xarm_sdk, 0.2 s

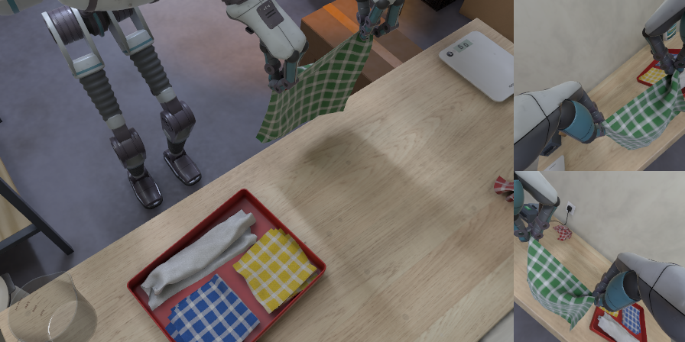R 627 129 1160, 0 0 -100, 98 18 0, 0, tips 19 52 153, 30 63 155, 7 61 153. L 631 349 1161, 1 0 -100, -99 16 -1, 0, tips 20 -49 153, 30 -63 155, 5 -60 153. Base. Camera 1067 -233 1790, -41 29 -87, 58 81 0
right.set_servo_cartesian([627.1, 128.5, 1159.5, 180.0, -0.2, 100.3])
right.set_gripper_position(0)
right.move_thumb(19.3, 51.8, 153.5)
right.move_index(29.8, 62.7, 154.9)
right.move_middle(6.8, 61.5, 153.3)
left.set_servo_cartesian([630.9, 349.4, 1161.2, -179.2, 0.0, -99.4])
left.set_gripper_position(0)
left.move_thumb(20.4, -48.8, 153.4)
left.move_index(30.1, -63.0, 155.0)
left.move_middle(5.5, -60.2, 153.4)
base.move(0.0, 0.0, 0.0)

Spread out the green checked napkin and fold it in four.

right.set_servo_cartesian([626.6, 128.9, 1159.0, 180.0, 0.2, 100.3])
right.move_thumb(25.9, 87.0, 137.4)
right.move_index(28.5, 39.1, 143.9)
right.move_middle(6.8, 53.5, 149.2)
left.set_servo_cartesian([631.2, 349.3, 1160.8, -179.5, 0.0, -99.5])
left.move_thumb(26.0, -83.7, 137.2)
left.move_index(28.2, -37.6, 143.1)
left.move_middle(6.6, -51.3, 148.3)
